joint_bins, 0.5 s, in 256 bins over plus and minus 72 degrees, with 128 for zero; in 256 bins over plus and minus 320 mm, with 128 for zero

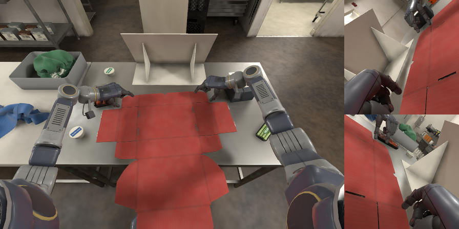R joints 30 55 -49 43 92 -71 -80, 624 -159 28, 10 29 -95, 32 89 31, 49, tips 15 3 124, 15 90 125, 6 44 75, -10 40 66, -22 39 60. L joints 53 44 -57 66 90 -64 -80, 587 232 32, 32 -27 -91, -42 82 -38, 49, tips 15 -3 124, 15 -91 126, 6 -43 74, -10 -40 66, -22 -39 60. Torso joints 514. Base. Head 0 55. Camera 106 0 604, 57 0 -82, 0 -100 0

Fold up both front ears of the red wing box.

136 122 126 140 125 126 132 130 128 128 128 128 128 128 128 128 128 128 128 128 128 128 128 128 124 127 134 124 131 132 131 128 128 128 128 128 128 128 128 128 128 128 128 128 128 128 128 128 128 128 128 128
